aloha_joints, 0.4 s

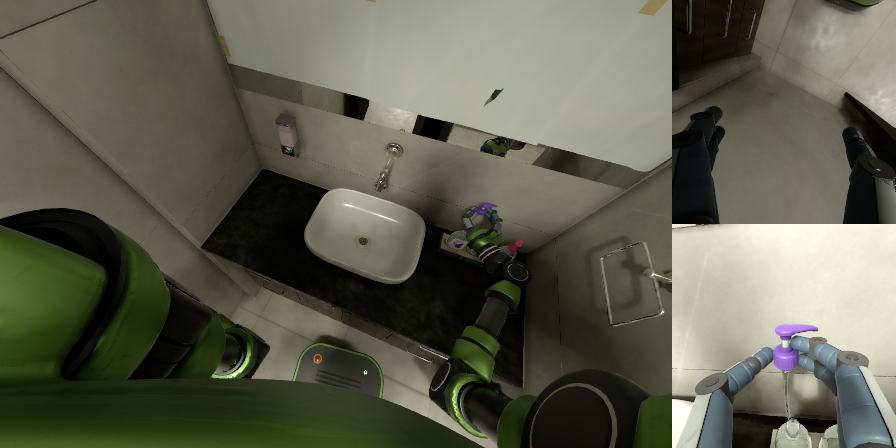R joints 26 3 88 84 -63 4, 665 -340 282, 100 -6 -7, -6 -100 5, 20, tips 0 -19 145, 12 15 145, -12 21 146. L joints 73 -3 103 -35 -106 -66, 134 593 122, 7 19 -98, -98 -19 -10, 126, tips 0 75 145, 12 -74 147, -12 -74 146. Torso joints 814. Base. Camera 99 17 955, 51 13 -85, 24 -97 0
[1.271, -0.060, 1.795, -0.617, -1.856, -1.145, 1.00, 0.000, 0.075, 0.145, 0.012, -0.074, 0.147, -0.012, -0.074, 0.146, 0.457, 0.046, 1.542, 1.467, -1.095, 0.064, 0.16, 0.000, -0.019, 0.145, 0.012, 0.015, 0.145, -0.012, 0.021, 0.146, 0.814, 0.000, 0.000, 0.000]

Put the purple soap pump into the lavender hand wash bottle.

[1.270, -0.060, 1.795, -0.617, -1.856, -1.144, 1.00, 0.000, 0.075, 0.145, 0.012, -0.074, 0.147, -0.012, -0.075, 0.146, 0.466, 0.043, 1.472, 1.495, -1.097, -0.034, 0.05, 0.000, -0.011, 0.142, 0.012, 0.012, 0.144, -0.012, 0.009, 0.143, 0.814, 0.000, 0.000, 0.000]
